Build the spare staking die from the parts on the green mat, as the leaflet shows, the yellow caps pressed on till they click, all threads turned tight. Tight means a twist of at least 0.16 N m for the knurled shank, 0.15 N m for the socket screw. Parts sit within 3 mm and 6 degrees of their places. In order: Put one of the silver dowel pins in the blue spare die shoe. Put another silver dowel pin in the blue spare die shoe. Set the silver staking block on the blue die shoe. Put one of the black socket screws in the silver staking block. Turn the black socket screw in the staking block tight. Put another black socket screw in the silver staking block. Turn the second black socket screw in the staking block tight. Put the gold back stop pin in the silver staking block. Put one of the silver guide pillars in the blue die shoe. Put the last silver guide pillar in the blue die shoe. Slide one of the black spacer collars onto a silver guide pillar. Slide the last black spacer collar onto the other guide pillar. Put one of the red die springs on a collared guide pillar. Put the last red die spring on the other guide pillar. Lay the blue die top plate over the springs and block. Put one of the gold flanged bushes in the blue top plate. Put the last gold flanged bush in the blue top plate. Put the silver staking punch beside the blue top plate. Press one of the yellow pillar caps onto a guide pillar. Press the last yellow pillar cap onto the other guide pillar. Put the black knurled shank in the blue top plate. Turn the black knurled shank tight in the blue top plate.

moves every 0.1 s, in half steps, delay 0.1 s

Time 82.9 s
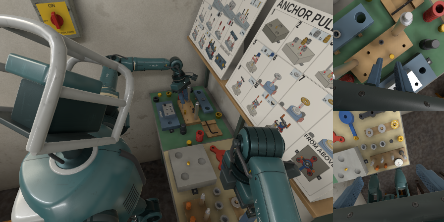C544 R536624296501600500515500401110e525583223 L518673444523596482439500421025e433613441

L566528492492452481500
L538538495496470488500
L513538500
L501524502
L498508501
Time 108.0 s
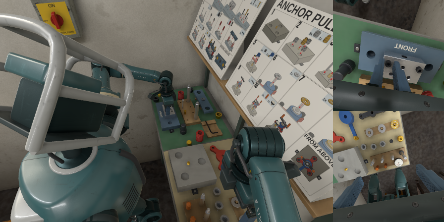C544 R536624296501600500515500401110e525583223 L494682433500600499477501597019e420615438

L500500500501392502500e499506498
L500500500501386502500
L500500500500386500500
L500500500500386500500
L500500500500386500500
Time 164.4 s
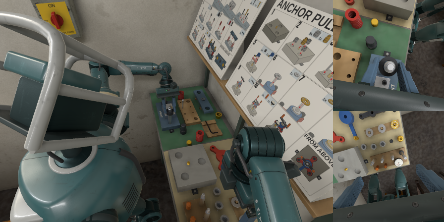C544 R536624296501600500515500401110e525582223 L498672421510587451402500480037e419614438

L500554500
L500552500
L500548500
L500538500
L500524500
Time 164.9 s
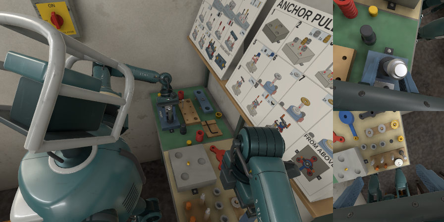C544 R536624296501600500515500401110e525582223 L497686421510587451402500480037e422614439

L500510500
hold
hold
L501500502500500500500
hold
hold
L500500500
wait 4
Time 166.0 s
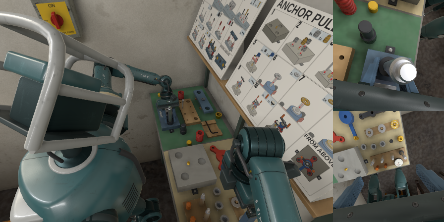C544 R536624296501600500515500401110e525582223 L498689421511587451402501480037e423614439

L500500500500500500510
L500500500500500500508
hold
L498492505
L496478514
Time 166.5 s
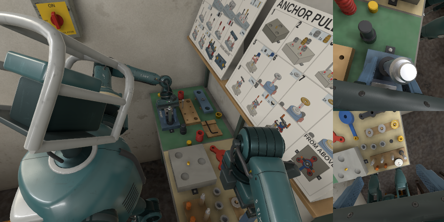C544 R536624296501600500515500401110e525582223 L498688421511587451402501480045e423614439

L494454526
L493432538500500500505
L497424554501494502500
L505430570504482503500
L522456584505466502500
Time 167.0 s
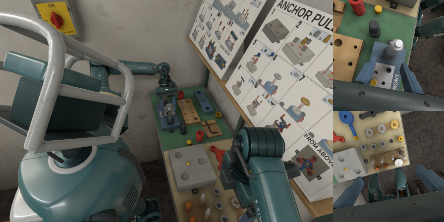C544 R536624296501600500515500401110e525582223 L496673432512587452403500476050e419613438

L537490594506450503500
L546512598507440505500
L547520600510436506500
L546522598511436508500
L547524600509436509500
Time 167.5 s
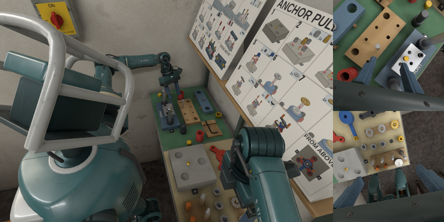C544 R536624296501600500515500401110e525582223 L506672457528591468426499433050e424613439

L545524596506438508500
L542526591506442508500
L531530570506454506500
L518532542505472504500
L508524519
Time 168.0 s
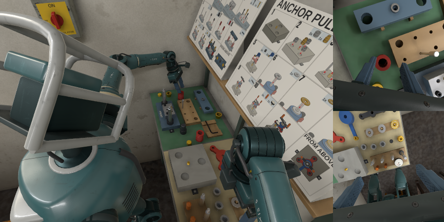C544 R537624296501600500515500401110e525582223 L515679479532594487466499406050e439613441

L503512505503496501500
hold
hold
L500502500
L500516500
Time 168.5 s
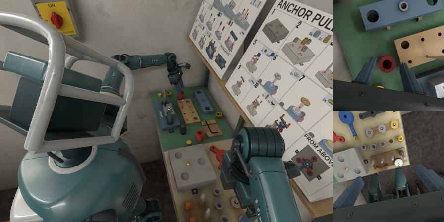C544 R536624296501600500515500401110e525582223 L516681480532594489469500405050e441613441

L500528500502502499500
L500534500
L500530500500500500500
L498518501
hold
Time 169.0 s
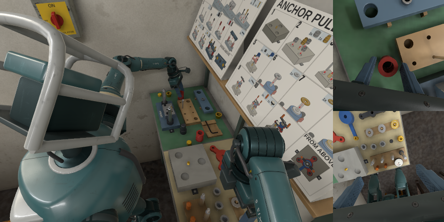C544 R536624296501600500515500401110e525582223 L516688480532594489468500405050e443614441

L500500500
L500500500500500500476
hold
hold
hold
hold
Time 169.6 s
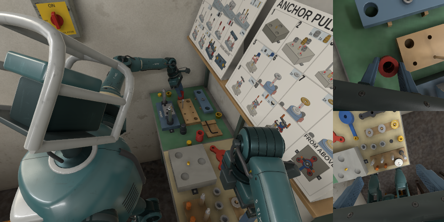C544 R536624296501600500515500401110e525582223 L516688480532594489468500405038e443615441

hold
L500498500
L500484500
L500466500
L499440498
L495420496
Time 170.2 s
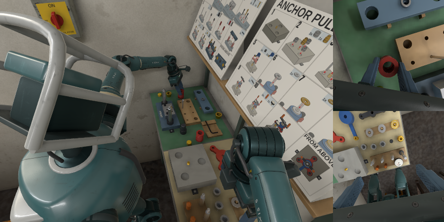C544 R536624296501600500515500401110e525582223 L516684480532594489468500405037e442614441

L481412490
L463414481
L445424473
Re500500500 L436432466e424512489
L430438463
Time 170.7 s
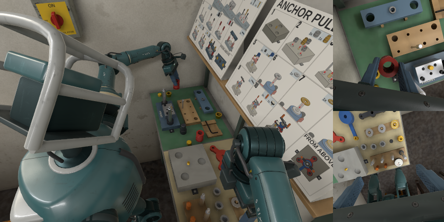C544 R536624296500600500515500401110e525582223 L507662476532594490468501405037e429612440

L429440461497502499500
L428442463
L430444463
L436464466
L445488470e454518477
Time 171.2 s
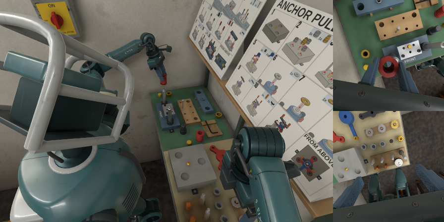C544 R536624296500600500515500401110e525582223 L488647466533594490468501405037e411616435

L467512481
L487524493
L499520498498500501500
hold
L500500500
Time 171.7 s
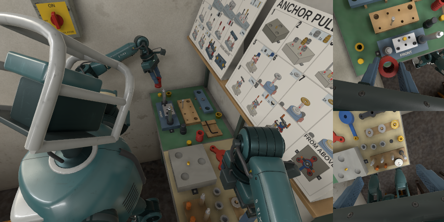C544 R536624296501600500515500401110e525582223 L483650462532594489468500405037e403619431

hold
L502500499
L518500495
L535500488
L536502487
L527502490
L513502495503500501500
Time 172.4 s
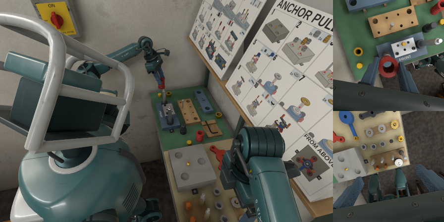C544 R537624296501600500515500401110e525582223 L488651461532594489468500405037e407617433

L505504497
L504510498500500500500
L502516499
L500528500
L498540501e496508497
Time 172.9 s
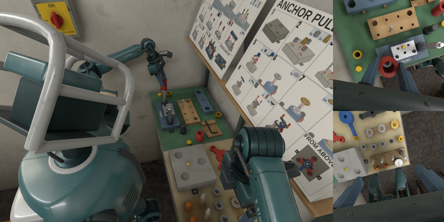C544 R536624296501600500515500401110e525582223 L490653460532594489468500405037e407617433

L497548499
L499552498
L500556500
L500554500
L500552500
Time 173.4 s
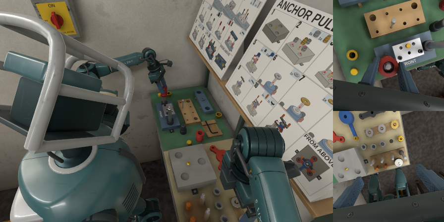C544 R536624296501600500515500401110e525582223 L490666460532594489468500405037e406618433

L500550500e503506501
L500540500
L500524500
L497512499
L497506499
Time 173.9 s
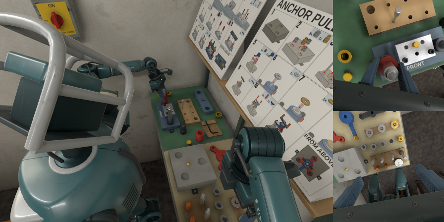C544 R536624296501600500515500401110e525582223 L491677460532594489468500405037e406618433

hold
hold
L500500500500500500500
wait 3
L500500500500500500510
L500500500500500500509
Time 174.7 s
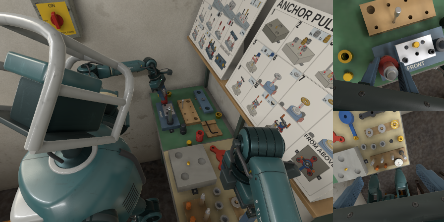C544 R536624296501600500515500401110e525582223 L490677460532594489468500405038e406618433

hold
hold
hold
L500488500
L500472500
L499444498
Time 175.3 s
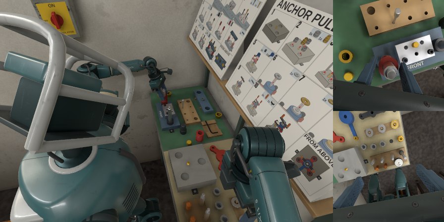C544 R536624296501600500515500401110e525582223 L490676460532594489468500405046e406618433

L499418498
L500424500
L502450499
L512474484e509502504
L524488464500500500504e512506505
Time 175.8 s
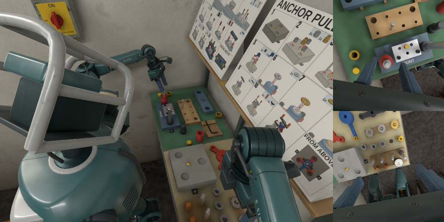C544 R536624296501600500515500401110e525582223 L490660459532594490468500405046e406617433

L541506442499500498500
L555524425498500496500
L559534416498500496500
L561534415498500496500
L560534413498500496500
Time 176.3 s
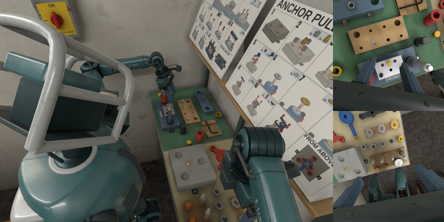C544 R536624296501600500515500401110e525582223 L502663444534593489468501405050e410616435

L561532415498500496500
L559532416498500496500
L561534415498500496500
L559534416498500496500
L560532413499500494500
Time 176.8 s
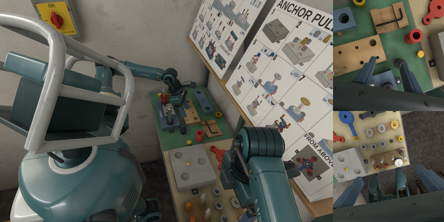C544 R536624296501600500515500401110e525582223 L520673419537592488468500405050e425613440

L558532417
L554530423498500496500e585494502
L543522441498500496500e570494499
L529516457e549496499
L516508478e527502499
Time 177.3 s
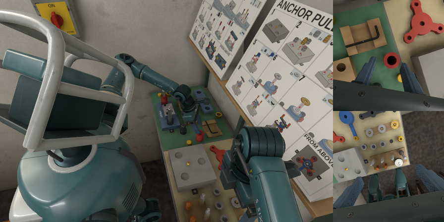C544 R537624296501600500515500401110e526582223 L534680400540591487468500405050e446612441

L507502492e507500501
Le500500500
hold
hold
L501510502
L501526502
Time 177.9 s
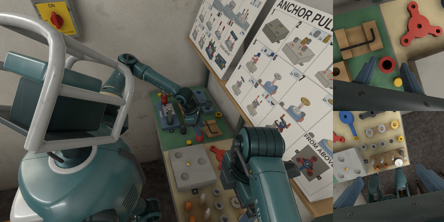C544 R536624296501600500515500401110e525582223 L535681398540591487468500405050e450612441

L502534499
L500534500
L500522500
hold
hold
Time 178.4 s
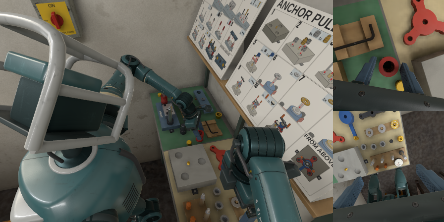C544 R536624296501600500515500401110e525582223 L535687398540591487468500405050e452614441

L500498500500500500476
hold
hold
L500500500
hold
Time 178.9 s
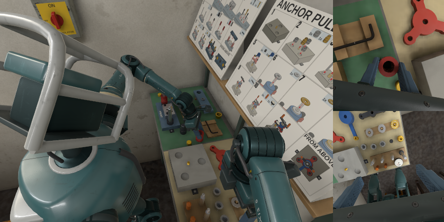C544 R536624296501600500515500401110e525582223 L535688398540591487468500405038e452614441

L500484500
L500464500
L489440506
L474422516
L453418530
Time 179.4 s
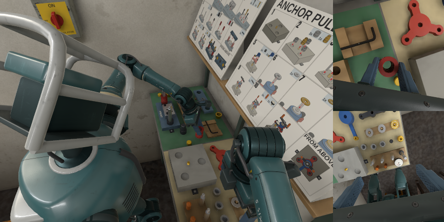C544 R537624296500600500515500401110e525582223 L534679399540591487468500405038e449612441

L433426540
L424434545
L422438549
L422440549e404528477
L422438549e411534473
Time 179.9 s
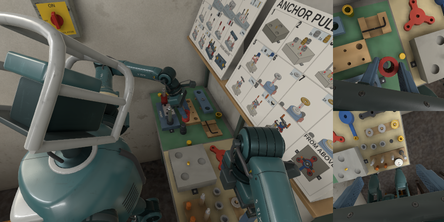C544 R536624296500600500515500401110e525582223 L515660410540591487468500405038e425613440

L423438546e423530471
L422440549
L423456548
L429474545
L453502530
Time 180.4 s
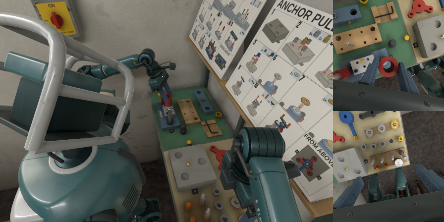C544 R536624296500600500515500401110e525582223 L495646422540591487468500405038e404621431

L482524512
L496526502500500500500
L500512500
hold
hold
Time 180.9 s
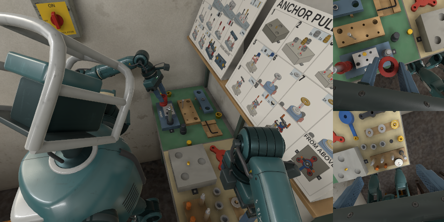C544 R536624296501600500515500401110e525582223 L490650425540591487468500405038e397623427

L520500494e520500512
L536500487
L537500489
L525500491
L513500495500500500500
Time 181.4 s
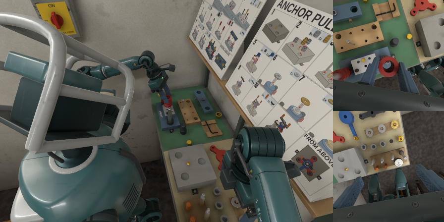C544 R537624296501600500515500401110e525582223 L497650423540591487468500405038e402621430

L508502498
L503510501
L500518500
L499530498
L499540498
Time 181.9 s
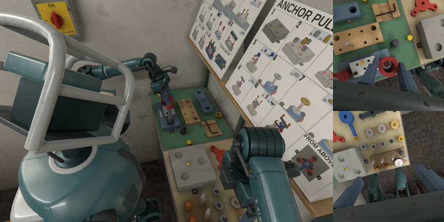C544 R536624296501600500515500401110e525582223 L498653422540591487468500405038e404621431

L500548500e493504495
L500552500e495504496
L500554500e491502496
L497556499e498502496
L498554501
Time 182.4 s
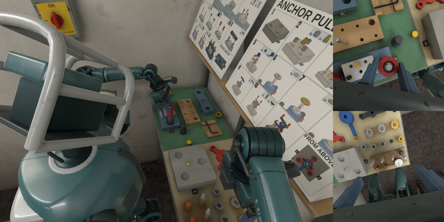C544 R536624296501600500515500401110e525582223 L498667422540591486468500405038e402621430

L498550501
L500538500
L500524500
L500512500
L497506499501500502500
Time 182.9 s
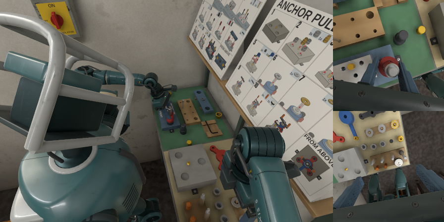C544 R536624296501600500515500401110e525582223 L499677422541590486468500405038e402620430

hold
hold
L500500500500500500500
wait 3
L500500500500500500510
L500500500500500500508
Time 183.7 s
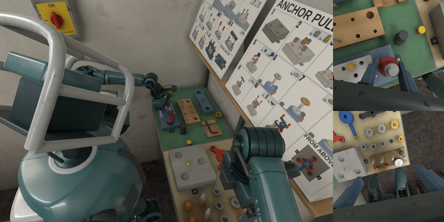C544 R536624296501600500515500401110e525582223 L499677422541590487468500405038e402620430

hold
hold
L500494500
L500480500501500502500
L499458498
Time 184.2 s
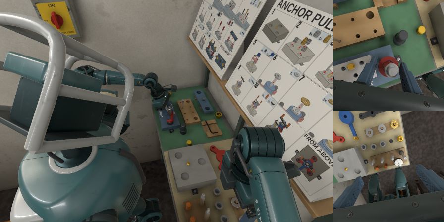C544 R536624296501600500515500401110e525582223 L499677422541590487468500405046e402620430

L499428498
L500418500
L500436500e504506503
L506462508498496501500e510504506
L520480525498482501500e522500511
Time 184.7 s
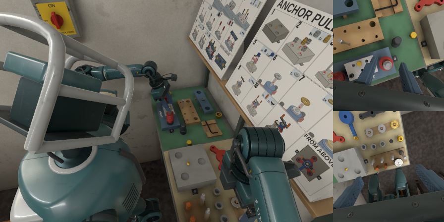C544 R536624296501600500515500401110e525582223 L498661422540591487468501405046e402620430

L534494547499466503522
L548514569500450504500
L558528583500438504500
L561532588501434502500
L556532588501436502500
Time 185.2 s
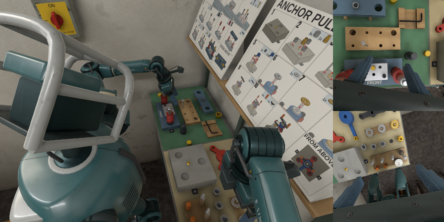C544 R536624296501600500515500401110e525582223 L508661436539592500503499400068e412617435

L553534587499436503500
L549536587500436504500
L543542588500434504500
L535544588499434503500
L531546583497436504500
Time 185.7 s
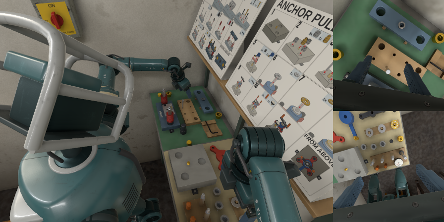C544 R536624296501600500515500401110e525582223 L521670460530593520558499419068e431612441

L530546573497436504500
L535542554496434505500
Re499500498 L545536528495436503500e602496486
L556528499496436502500
L565520481496436502500
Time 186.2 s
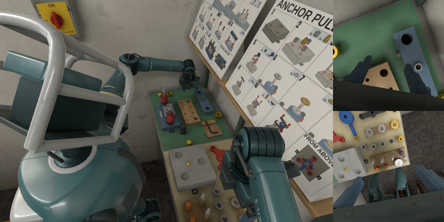C544 R536624296501600500515500401110e525582223 L531682476511595528594499465068e455612440

L565520465495438503500
L560516463496446500500
L546512471497462499500
L529506482497476499500
L513502491
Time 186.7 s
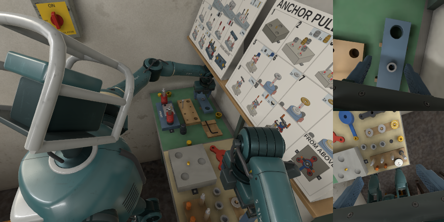C544 R537624296501600500515500401110e525582223 L546686469496597526599500515068e480614431

hold
hold
hold
L501514502
L500528504
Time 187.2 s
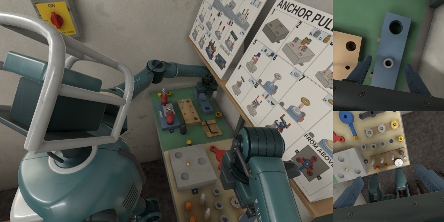C544 R536624296501600500515500401110e525582223 L548686468495597525598500519068e482615429

L499536503
L500532500500500500476
L500518500
L500506500
hold
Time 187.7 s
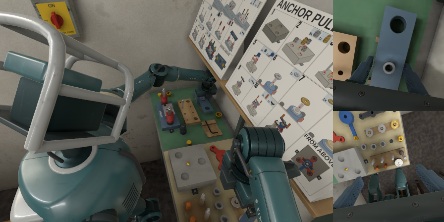C544 R536624296501600500515500401110e525582223 L548693468495597525598500519058e484619428

hold
hold
L500498500
L497484499499500498500
L487468498496498493500
L465454494488496482500
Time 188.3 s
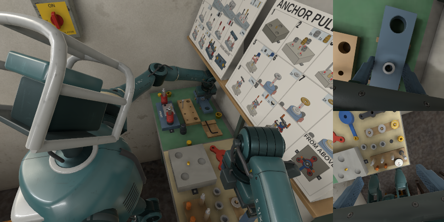C544 R537624296500600500515500401110e525582223 L547693468496597524598500519056e483618429

L439448487481492469500
L420438482477490465500
L416432479475488466500
L418426478476486485500
L417424476480488509500
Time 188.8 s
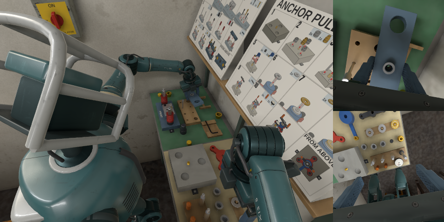C544 R537624296500600500515500401110e525582223 L531682465518598509594480527056e451612441

L420422470493498524500
L421424463509506529500
L424428459523514526500
L431438460531518520500
L448452467529516512500
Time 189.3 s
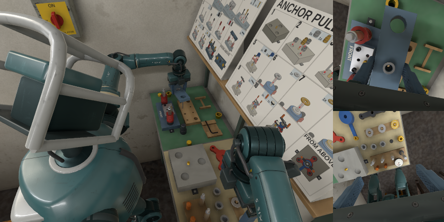C544 R537624296500600500515500401110e525582223 L508664456498599513596498526056e436611441

L464464476520510508500
L482476487511504503500
hold
hold
hold
hold
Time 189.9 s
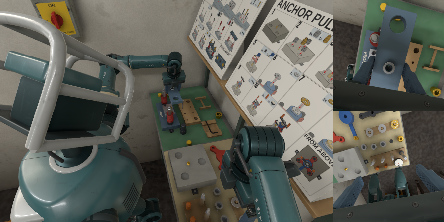C544 R537624296500600500515500401110e525582223 L501659451495597525598500520056e430612441

hold
hold
L500490496
hold
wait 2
L482490480
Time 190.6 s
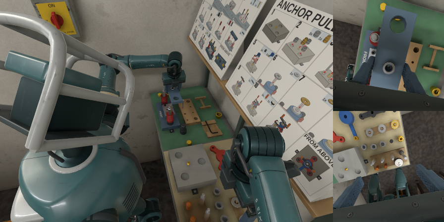C544 R537624296501600500515500401110e525582223 L501659451495597525598500520056e430612441

L467492463
L463492461500502500500
L471492468
L481494476e481508494
L487494484e489508497
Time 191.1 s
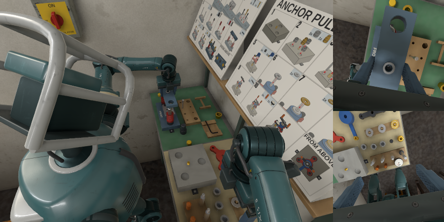C544 R537624296500600500515500401110e525582223 L495659444495597525598500519056e424613439

L493494490e495508498
L496496493
L498502496
L499508498
L499522498
